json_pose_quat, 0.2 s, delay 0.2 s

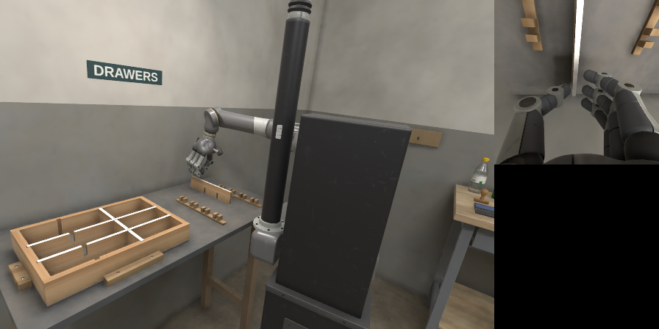R 343 696 102, -5 22 -97, -98 18 9, 20, tips 0 -23 175, 30 21 178, 0 20 178, -30 21 178. Base. Camera -656 -46 499, 87 42 -27, 46 -88 10
{"arm": {"position": [0.343, 0.696, 0.102], "rotation": [0.051, -0.634, 0.765, 0.100], "gripper": 0.020, "thumb": [0.000, -0.023, 0.175], "index": [0.030, 0.021, 0.178], "middle": [0.000, 0.020, 0.178], "ring": [-0.030, 0.021, 0.178]}, "base": [0.000, 0.000, 0.000]}

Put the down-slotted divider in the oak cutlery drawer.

{"arm": {"position": [0.343, 0.695, 0.083], "rotation": [0.052, -0.634, 0.765, 0.100]}}
